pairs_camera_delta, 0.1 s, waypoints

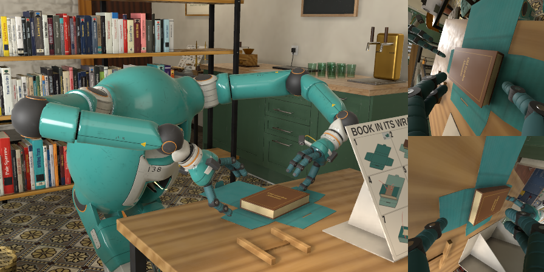R 74 139 1225, 67 56 49, 30 -80 52, 96, tips 0 -57 145, 12 56 147, -12 56 147. L 261 125 1358, -66 70 -27, 29 58 76, 92, tips 0 53 146, 12 -56 147, -12 -56 147. Base. Camera 1308, 1 -97 -23

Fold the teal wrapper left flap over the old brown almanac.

R: position x=+1 y=+19 z=+2 rotation rx=-0.4 ry=+0.4 rz=-0.3 grip=+1 thumb thumb_x=+0 thumb_y=+0 thumb_z=+0 index index_x=+0 index_y=-1 index_z=+0 middle middle_x=+0 middle_y=+0 middle_z=+0 | L: position x=+0 y=+4 z=-1 rotation rx=+0.3 ry=+0.4 rz=+0.5 grip=+7 thumb thumb_x=+0 thumb_y=+8 thumb_z=-1 index index_x=+0 index_y=+0 index_z=+0 middle middle_x=+0 middle_y=+0 middle_z=+0 | base forward=+0 left=+0 turn_left=+0.0
